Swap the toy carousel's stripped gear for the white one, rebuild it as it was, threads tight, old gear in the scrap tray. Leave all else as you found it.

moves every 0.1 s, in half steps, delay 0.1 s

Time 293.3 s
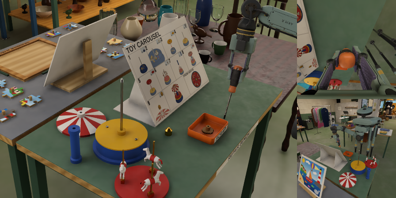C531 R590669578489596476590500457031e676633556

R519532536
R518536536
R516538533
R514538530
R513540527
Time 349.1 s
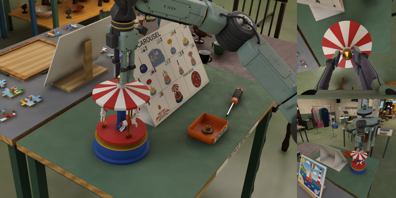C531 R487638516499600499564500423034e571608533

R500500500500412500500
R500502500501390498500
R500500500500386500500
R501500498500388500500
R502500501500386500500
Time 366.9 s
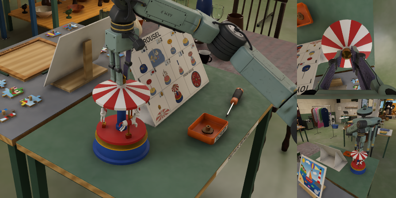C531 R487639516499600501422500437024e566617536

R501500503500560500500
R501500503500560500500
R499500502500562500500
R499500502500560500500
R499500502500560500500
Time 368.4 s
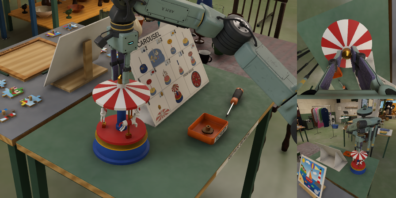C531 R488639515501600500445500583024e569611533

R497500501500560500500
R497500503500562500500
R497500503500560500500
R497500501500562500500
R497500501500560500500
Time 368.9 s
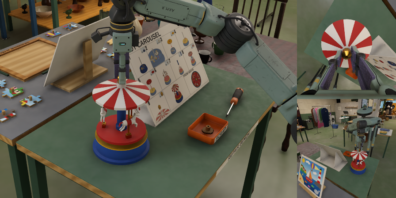C531 R487639515501600500497500600024e570609532

R497500503500560500500e499500502
R498500504500560500500
R498500504500562500500e501502503
R498500504500562500500
R498500504502560501500e500500500
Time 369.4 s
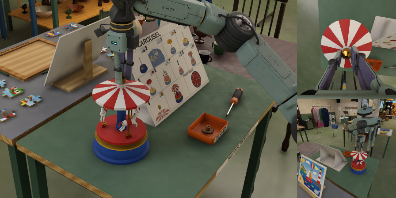C531 R487639515501600499550501587024e570609533

R498500504502558501500
R498500504500546500500
R498500504500532500500
R498500504502524501500e499502502
R500500500500498500500e500500500
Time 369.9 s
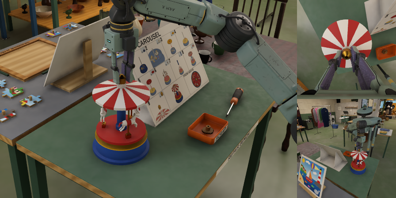C531 R487639515500600499581500558024e571608532

hold
hold
hold
hold
R500500500500500500522
hold
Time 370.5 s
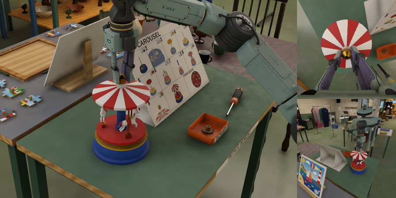C531 R487639515500600499581500559024e571608532

hold
hold
hold
hold
hold
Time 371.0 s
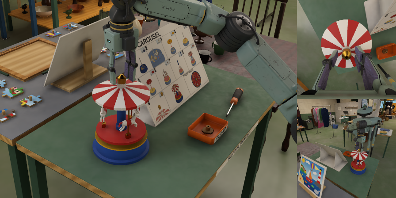C531 R487639515500600499581500559046e571608532

hold
hold
hold
R500498500
R500496500
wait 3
R509494489e502504505
R519488475e505502509
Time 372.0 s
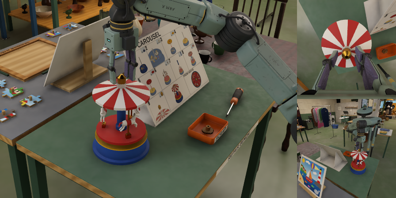C531 R487639515500600499581500559046e570608532

R525484467e510498508
R525482467500500500514e508496506
R526484470e510498508
R530488476e512498512
R551488478e529496525
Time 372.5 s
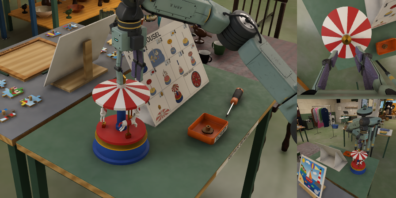C531 R493635507500600499581501559050e573608534

R572490478e543496538
R589496479e554498547
R595502481e545516552
R580504486e536520543
R555504493e528512527
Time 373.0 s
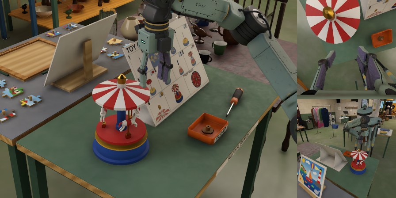C531 R513633501500600499581501559060e584608545

R529502497
hold
hold
hold
hold
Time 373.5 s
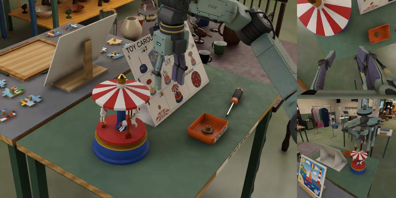C531 R521634500500600499581501559060e588609548

hold
R500502500
hold
R500502500
hold
hold
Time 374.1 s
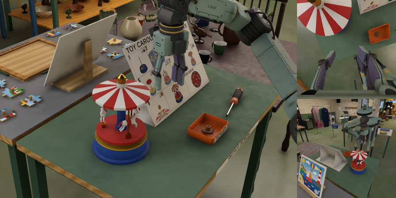C531 R521634500501600499581500559060e588609548

hold
hold
hold
hold
hold
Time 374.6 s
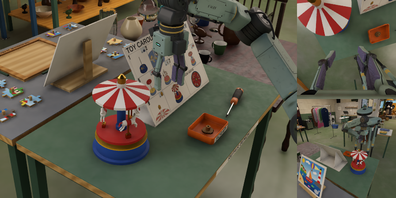C531 R521634500501600499581500559060e588610549

done
